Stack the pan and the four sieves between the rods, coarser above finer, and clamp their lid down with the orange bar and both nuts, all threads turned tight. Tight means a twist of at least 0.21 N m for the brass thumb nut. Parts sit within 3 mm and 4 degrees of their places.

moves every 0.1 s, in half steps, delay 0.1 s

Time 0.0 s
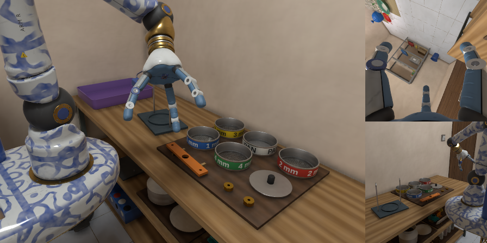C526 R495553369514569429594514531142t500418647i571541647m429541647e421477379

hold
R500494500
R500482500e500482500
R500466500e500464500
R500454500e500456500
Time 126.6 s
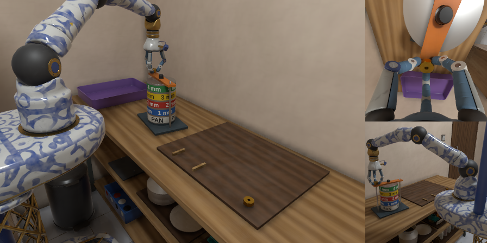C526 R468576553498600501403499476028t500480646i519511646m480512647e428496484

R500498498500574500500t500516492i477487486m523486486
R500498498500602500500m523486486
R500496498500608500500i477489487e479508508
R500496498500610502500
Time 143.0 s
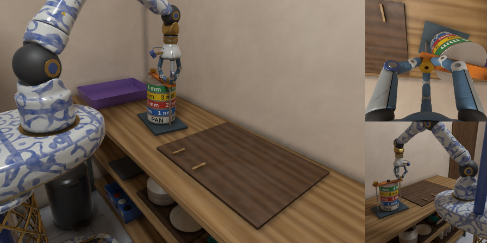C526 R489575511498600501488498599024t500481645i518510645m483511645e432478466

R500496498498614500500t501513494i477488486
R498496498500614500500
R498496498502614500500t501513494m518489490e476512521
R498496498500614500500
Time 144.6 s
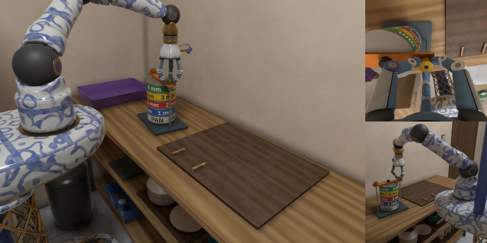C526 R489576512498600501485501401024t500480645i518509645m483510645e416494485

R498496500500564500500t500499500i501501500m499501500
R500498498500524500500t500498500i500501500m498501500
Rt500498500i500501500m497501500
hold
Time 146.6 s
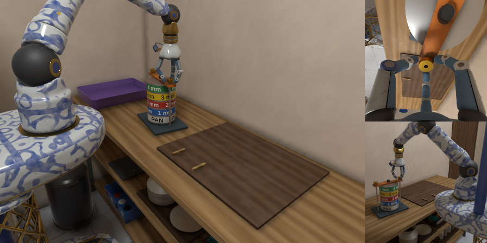C526 R490576512499600501592501540038t500473647i524514647m477513646e425482473

R500498498498390500500
R500500500498390500500e517492484
R500502500500390500500
R500500500500390500500
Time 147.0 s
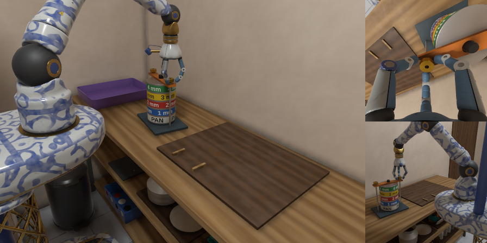C526 R490575511499600501532500595038t500473647i524514647m477513646e430480469

R500498498500390500500
R500500500500390500500e517494484
R500500500500390500500
R500500500500390500500
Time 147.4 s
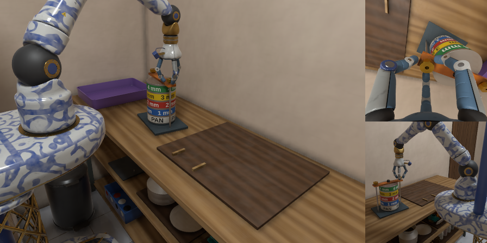C526 R490575511499600501452499588038t500473647i524514647m477513646e434478464

R502500498500390500500t500503500i497498500m502499500
R500500498500388500500t500505500i495497500m504498500
R500500500500396500500e514498487
R500500500500436500500t500505500i495497500m499500500
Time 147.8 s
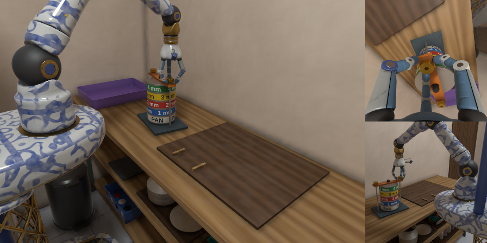C526 R490575511498600501403498523034t500475647i522512647m478513646e439477460

R500500500500478500500t500501500i498499500m501499500
Rt500504498i493496497m507496497
Rt500511495i485492492m517491493
R500498500500508500500t500509497i489494495m513493495
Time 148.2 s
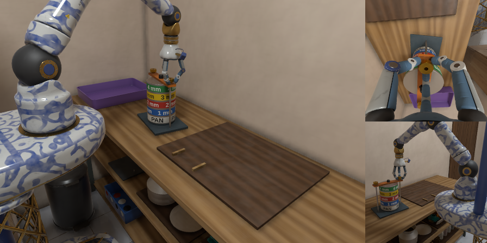C526 R490575511498600501400498494028t500479646i518510647m479512646e440477460

R500498500500546500500t500509497i487493494m514492494
R498498498500588500500t500511495i485492492m516490492
R498498498500608500500t500512494i482491490m518488490
R498498498500612500500t500514493i480491489m520487489
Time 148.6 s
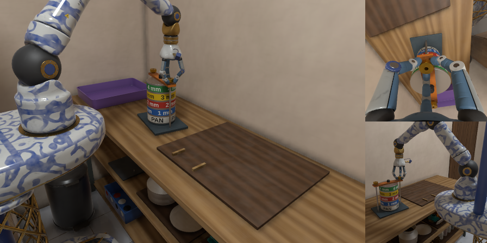C526 R489576511498600501404498528024t500481646i517508646m481512646e438477461

R498498498500610500500t500515492i478490487m521486487
R500498500500610500500t500516492i477490487m522486487e476506523
R500496500500612500500t500515492
R500496500500612500500m522485486
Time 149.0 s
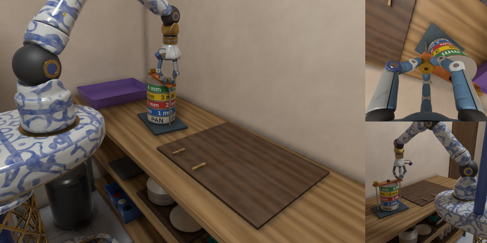C526 R489576511499600501456498590023t500482645i517508646m481512646e434478465

R500496500500610500500
R500496500500610500500
R500496500500612500500e478512523
R500496500500610500500i476491486
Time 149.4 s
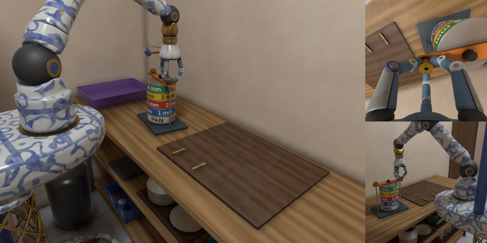C526 R489576512499600501537500593023t500482645i517508646m481511646e429479469

R502496500500610500500
R502494500500612500500
R502494500500612500500e476518523
R502494498502610500500
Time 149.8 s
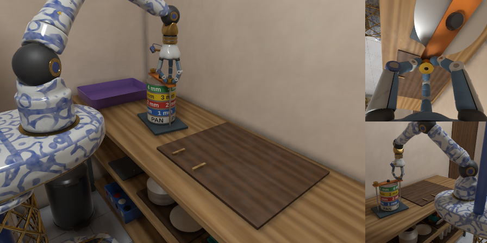C526 R489576512498600501594502535023t500482645i517508646m481511646e425482474

R502494498500610500500
R502494498500610500500
R502494498500612500500e478522523
R500494498500612500500t500516492i476492486m522484486
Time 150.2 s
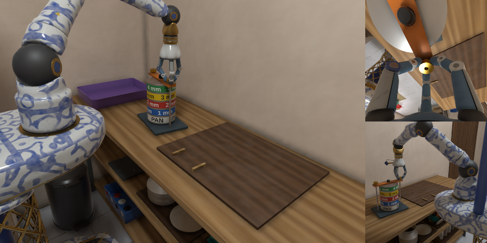C526 R489576512498600501589502454023t500482645i517508646m481511646e421487478

R500494498500610500500
R499494496500610500500
R499494496500610500500e482526520
R497494496500612500500t500512494i482493490m517488490
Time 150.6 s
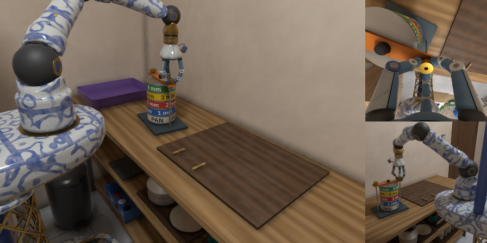C526 R490576512498600501526502403023t500481645i517509646m481511646e418492483

R497494496500610500500t500504498i493498497m506496497
R498494498500602500500t500499500i500501500m500501500
R498494498500564500500t500499500i501501500m499501500
R498496498500524500500t500499500i501501500m498501500
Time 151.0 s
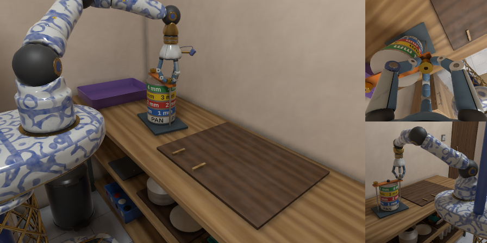C526 R490576512498600501447500415026t500480646i518508646m480511646e415497487

Rt500498500i501501500m498501500
Rt500496500i504504500m496502500
Rt500494500i504505499m497501500
Rt500496500
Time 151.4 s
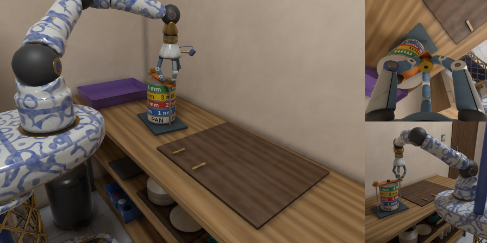C526 R490576512498600501439500421031t500477646i521510647m478513646e414498487

R500498500500496500500i502502500
R500498500500462500500t500499500e502498498
R500500500500418500500
R500500500498396500500
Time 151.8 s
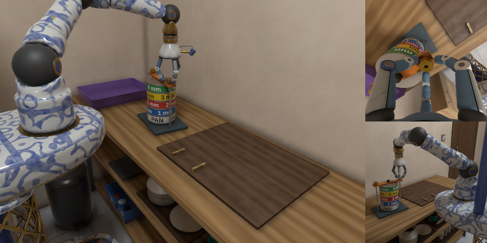C526 R490576512498600501448500414039t500473646i524514646m476513646e414497487

R502498500500390500500
R500500500500390500500e512474481
R500500498500390500500
R500500500500390500500
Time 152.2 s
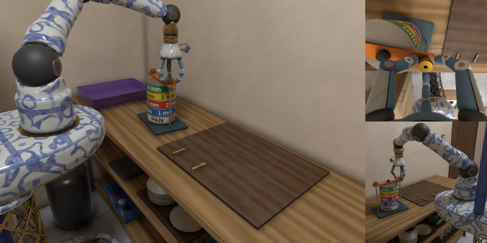C526 R490576512498600501526501403039t500473646i524514647m476513646e417492483

R502498498500390500500e514478481
R500498500500390500500
R500500500500390500500
R500500500500390500500
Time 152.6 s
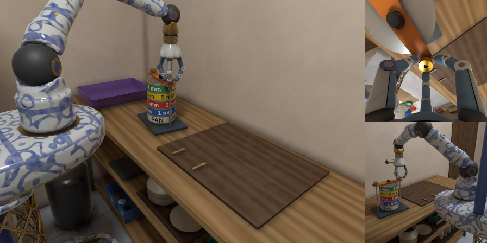C526 R490576511498600501589502454039t500473646i524514647m476513646e421487479

R500500498500388500500
R500500498500390500500e517486482
R500498500500390500500
R500500500500390500500
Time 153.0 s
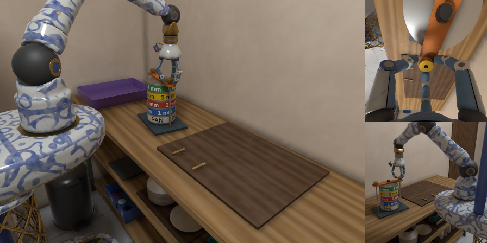C526 R490576511498600501594501535039t500473646i524514647m476513646e425483474

R502500500500390500500
R500500500500390500500
R500500500500390500500e517492482
R500500498500390500500
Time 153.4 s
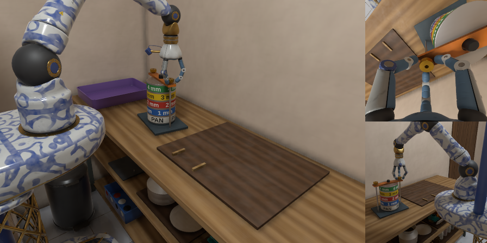C526 R490576512498600501537499593039t500473646i524514647m476513646e430479469

R500498500500390500500
R500500500500390500500
R500500500500388498500
R500500500500388498500e515494485
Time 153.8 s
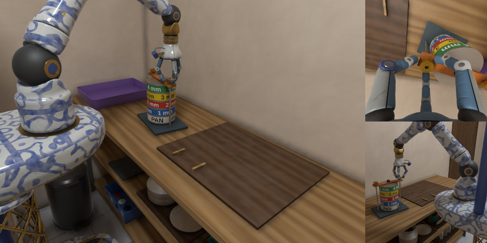C526 R489576511498600501456498590039t500473646i524514647m476513646e434478465

R500500498500390500500t500501500i499499500m501500500
R500500500500390500500t500506500i496498500m504498500
R500500500500394500500t500504500
R500498500500428500500t500504500i496498500m504498500
